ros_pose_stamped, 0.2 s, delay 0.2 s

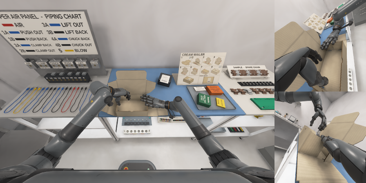R 524 -95 868, 12 60 -79, 37 72 59, 27, tips 56 104 74, 33 143 96, 6 153 101, -22 145 96. L 503 95 988, 3 -5 -100, -66 75 -6, 58, tips 16 -10 124, 27 -84 125, 6 -84 125, -16 -83 121. Base. Head 0 49. Camera 125 -1 1515, 66 0 -75, 0 -100 0
right_pose: {position: {x: 0.5244, y: -0.0949, z: 0.8682}, orientation: {x: -0.198, y: -0.926, z: -0.322, w: 0.005}}
right_gripper: {position: 0.0273}
right_thumb: {thumb_x: 0.0558, thumb_y: 0.1041, thumb_z: 0.0740}
right_index: {index_x: 0.0333, index_y: 0.1427, index_z: 0.0960}
right_middle: {middle_x: 0.0056, middle_y: 0.1531, middle_z: 0.1014}
right_ring: {ring_x: -0.0219, ring_y: 0.1447, ring_z: 0.0963}
left_pose: {position: {x: 0.5028, y: 0.0950, z: 0.9884}, orientation: {x: -0.351, y: 0.936, z: -0.031, w: 0.005}}
left_gripper: {position: 0.0578}
left_thumb: {thumb_x: 0.0165, thumb_y: -0.0097, thumb_z: 0.1237}
left_index: {index_x: 0.0269, index_y: -0.0838, index_z: 0.1247}
left_middle: {middle_x: 0.0056, middle_y: -0.0842, middle_z: 0.1250}
left_ring: {ring_x: -0.0158, ring_y: -0.0833, ring_z: 0.1208}
base: {forward: 0.0000, left: 0.0000, turn_left: 0.000}
head: {pan: -0.001, tilt: 0.849}

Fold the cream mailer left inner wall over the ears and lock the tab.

right_pose: {position: {x: 0.5239, y: -0.0953, z: 0.8568}, orientation: {x: -0.204, y: -0.928, z: -0.310, w: 0.023}}
right_gripper: {position: 0.0284}
right_thumb: {thumb_x: 0.0598, thumb_y: 0.1031, thumb_z: 0.0740}
right_index: {index_x: 0.0333, index_y: 0.1428, index_z: 0.0959}
right_middle: {middle_x: 0.0056, middle_y: 0.1532, middle_z: 0.1012}
right_ring: {ring_x: -0.0209, ring_y: 0.1367, ring_z: 0.1043}
left_pose: {position: {x: 0.5082, y: 0.1599, z: 1.0010}, orientation: {x: -0.217, y: 0.973, z: -0.075, w: 0.013}}
left_gripper: {position: 0.0581}
left_thumb: {thumb_x: 0.0166, thumb_y: -0.0098, thumb_z: 0.1237}
left_index: {index_x: 0.0270, index_y: -0.0844, index_z: 0.1252}
left_middle: {middle_x: 0.0056, middle_y: -0.0839, middle_z: 0.1249}
left_ring: {ring_x: -0.0156, ring_y: -0.0835, ring_z: 0.1208}
head: {pan: -0.003, tilt: 0.849}
